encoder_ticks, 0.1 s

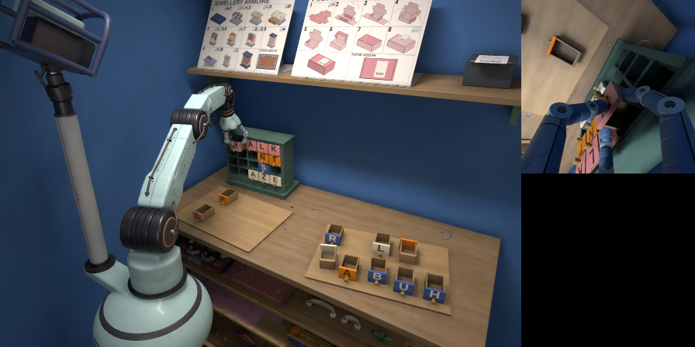R joints -22 51 39 -6 75 22, 670 245 262, 20 0 -98, 98 0 20, 36, tips 0 -11 143, 32 12 146, -31 13 146. Torso joints 307. Base. Camera -456 -703 871, 72 52 -47, 56 -83 -6
1800,2623,2487,1976,2899,2303,36,0,-11,143,32,12,146,-31,13,146,307,0,0,2048

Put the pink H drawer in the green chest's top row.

1800,2623,2488,1976,2898,2303,40,0,-14,143,34,14,146,-34,15,146,307,0,0,2048
